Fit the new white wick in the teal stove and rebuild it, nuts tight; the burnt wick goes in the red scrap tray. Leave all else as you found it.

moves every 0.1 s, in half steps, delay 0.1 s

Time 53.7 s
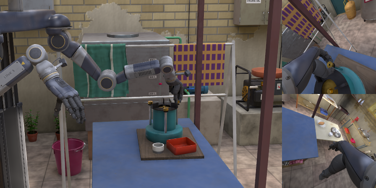C515 R434601555500600500588500452096t515488623i521606624m504606625r487607622l472604602e353593538 L546633714501600500461500408017t516471624i524440626m507437626r490459557l478459552e457599695

L492496498
Lt499490497r500499499l500499499
hold
hold
L493494497
L493490497
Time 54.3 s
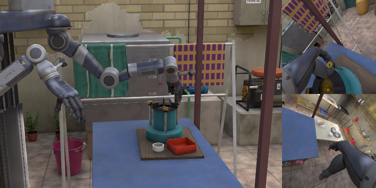C515 R434601555500600500588500452096t515488623i521606624m504606625r487607622l472604602e353593538 L546633714501600500470501405017t516471624i524440626m507437626r490458556l478458551e459597694

hold
L494490499
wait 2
L493494497
L493498497t499493498i499505498m499506497r500499500
L493498497t500498499i500502499m500502499r500499500
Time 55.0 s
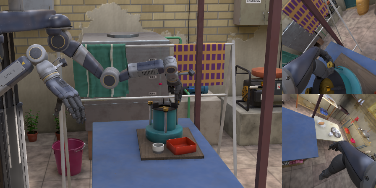C515 R435601555500600500588500452096t515488623i521606624m504606625r487607622l472604602e353593538 L546633714500600500470500405017t516471624i524440626m507437626r490458556l478458551e459597694

L493498497498508501500t500501500i500499500m500499500r500501500
L494498499498546501500t500502500i500498500m500498500r500501500
L494498499499588503500t500504500i499497500m500497500e451552538
L496498498501606502500t500505500i500496500m500496500
L497500499500608500500t499504500i499492499m500495499r500500503l500502503
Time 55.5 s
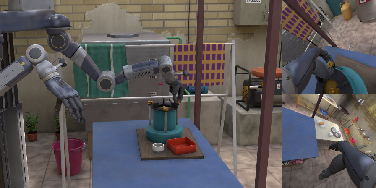C515 R434601555500600500588500452096t515488623i521606624m504606625r487607622l472604602e353593538 L545633714500600500440500420022t516473624i524436626m507435626r490458556l478458551e453603698

L499500498497608499500t499501500i499492499r500501503l501503505
L500500500498608501500i499495500m500498500r500501507l500501503
L500498500500608500500i500499500l501502503
L498498501497608499500i500502500r500501504l501502503
L498498501497610499500r500500502
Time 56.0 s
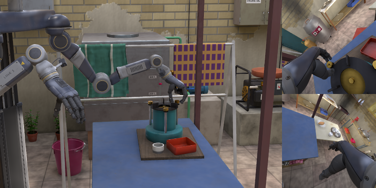C515 R434601555500600500588500452096t515488623i521606624m504606625r487607622l472604602e353593538 L545633713499600501401499510032t515476624i523428625m507430625r490459562l478460555e448606708

L498496501497602499500r500500502l500500502
L497494499497562499500r500500502
L496494498497522499500
L494498499l500499501
Lt500497500i500503500m499505499
